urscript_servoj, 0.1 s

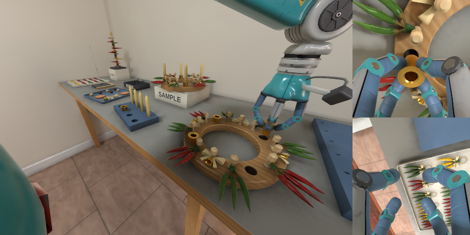R joints 85 87 -63 124 110 -94 119, 358 -321 245, -1 0 -100, 47 -88 -1, 40, tips 0 -27 123, 26 0 123, 0 27 123, -27 0 123. L joints 100 21 -101 69 -72 68 -120, 509 28 70, 1 1 -100, -100 5 -1, 19, tips 0 17 123, 16 0 123, 0 -16 123, -15 0 123. Torso joints 414. Base. Head 38 29. Camera 148 57 233, 69 55 -48, 62 -78 0
servoj([1.4902, 1.5264, -1.1077, 2.1675, 1.9216, -1.6372, 2.0838]) # right
rq_move(174) # right
set_thumb([0.000, -0.027, 0.123]) # right
set_index([0.026, 0.000, 0.123]) # right
set_middle([0.000, 0.027, 0.123]) # right
set_ring([-0.027, 0.000, 0.123]) # right
servoj([1.7400, 0.3653, -1.7611, 1.2130, -1.2557, 1.1882, -2.0912]) # left
rq_move(217) # left
set_thumb([0.000, 0.017, 0.123]) # left
set_index([0.016, 0.000, 0.123]) # left
set_middle([0.000, -0.016, 0.123]) # left
set_ring([-0.015, 0.000, 0.123]) # left
set_torso([0.414])
set_base([0.000, 0.000, 0.0000])
set_head([0.6716, 0.4985])

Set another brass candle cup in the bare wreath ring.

set_index([0.027, 0.000, 0.123]) # right
servoj([1.7405, 0.3661, -1.7758, 1.2362, -1.2829, 1.1610, -2.0625]) # left
rq_move(247) # left
set_thumb([0.000, 0.009, 0.119]) # left
set_index([0.001, 0.001, 0.116]) # left
set_middle([0.001, -0.004, 0.117]) # left
set_ring([-0.001, 0.001, 0.116]) # left
set_base([0.000, 0.000, -0.0002])
